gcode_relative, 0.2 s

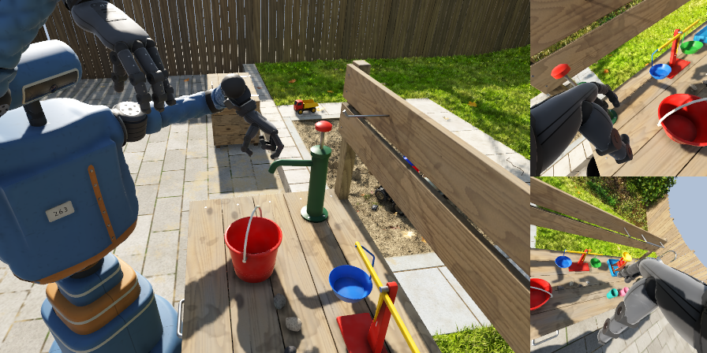R 536 13 1388, 0 0 -100, 100 0 0, 96, tips 17 -13 122, 29 106 123, 6 107 125, -18 107 121. L 484 415 1071, 7 -26 -96, -86 -51 8, 35, tips 17 -11 112, 27 -81 113, 6 -44 75, -13 -40 67. Camera 1017 -299 1568, -49 68 -54, 81 59 0

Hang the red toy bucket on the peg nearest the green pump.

T1 G91 G1 X-0.2 Y0.6 Z0.0
T2 G91 G1 X17.1 Y-34.7 Z2.8 A2.0 B-5.0 C-1.2 S35.3
